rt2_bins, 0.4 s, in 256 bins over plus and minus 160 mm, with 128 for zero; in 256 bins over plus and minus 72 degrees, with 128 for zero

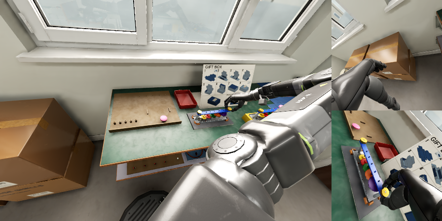R 136 -733 95, 0 0 -100, 99 10 0, 22, tips 15 29 125, 24 65 126, 6 65 125, -10 40 66, -21 39 60. L 450 241 248, 0 0 -100, -100 0 0, 96, tips 15 12 123, 21 -106 124, 4 -106 125, -13 -107 122, -28 -104 102. Base. Head -46 41. Camera 120 -62 559, 42 -54 -73, -71 -70 10

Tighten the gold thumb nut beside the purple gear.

0 128 128 128 128 128 125 246 130 143 122 127 121 125 128 122 125 128 128 127 128 128 126 128 128 128 128 128 128 0 128 128 128 128 128 128 128 128 128 128 128 128 128 128 128 128 128 128 128 128
